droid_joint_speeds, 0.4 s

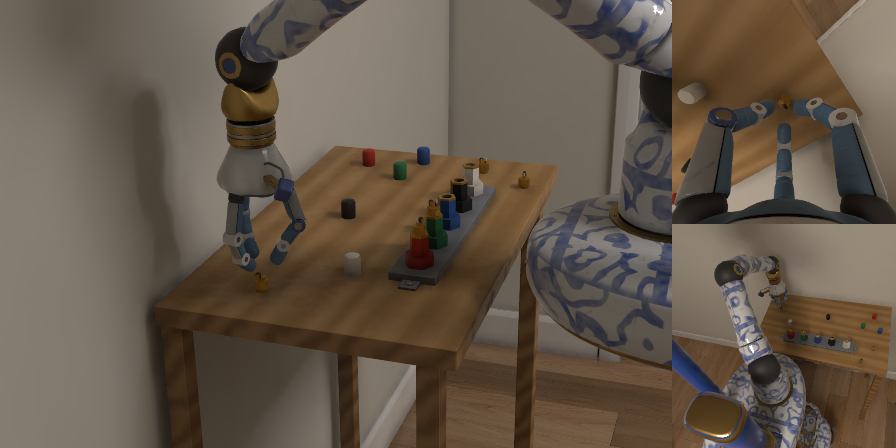R joints -42 48 -39 92 36 53 -27, 551 141 52, 0 0 -100, 95 31 0, 26, tips 0 -21 146, 18 10 146, -18 11 147. Torso joints 511. Base. Camera -12 1306 625, 34 -86 -38, -93 -35 -3

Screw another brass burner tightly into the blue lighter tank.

[0.01, 0.01, 0.02, 0.01, 0.01, -0.03, -0.05, 0.81, 0.000, 0.000, 0.000, 0.000, 0.000, 0.000, 0.000, 0.000, 0.000, 0.000, 0.000, 0.000, 0.000]
